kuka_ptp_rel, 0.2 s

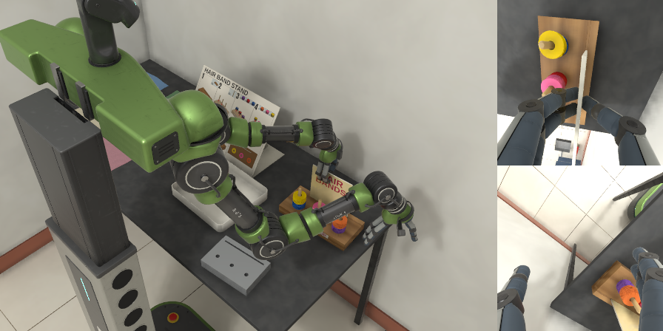R joints 27 21 88 -11 -71 -163, 586 -497 953, 0 1 -100, -72 69 0, 126, tips 0 -75 146, 12 75 147, -12 74 147. L joints -38 54 31 -26 -58 -129, 663 -190 948, -7 -4 -100, 100 7 -7, 0, tips 0 9 145, 12 -8 146, -12 -7 146. Torso joints 698. Base. Camera -432 -899 2214, 51 51 -69, 70 -71 0

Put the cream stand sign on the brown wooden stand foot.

L: PTP_REL {A1 0.03, A2 0.22, A3 -0.77, A4 -0.14, A5 0.51, A6 0.26}
